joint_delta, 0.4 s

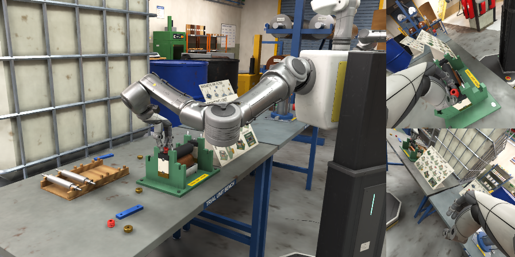R joints 80 123 -73 127 136 -58 -40, 406 -449 351, 0 0 -100, 57 82 0, 34, tips 14 26 134, 25 76 136, 7 76 136, -11 76 131. L joints -38 62 50 105 112 -99 -64, 232 635 153, -12 -6 -99, -53 85 1, 6, tips 16 -36 134, 27 -65 136, 6 -52 130, -11 -47 60. Torso joints 718. Base. Camera -851 1033 539, 87 -41 -26, -42 -91 2

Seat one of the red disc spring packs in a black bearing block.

R500500500500500500500499t500500500m500499500 L500504503499504497503494t501488496i497511496m500499501r500500500 B500500500
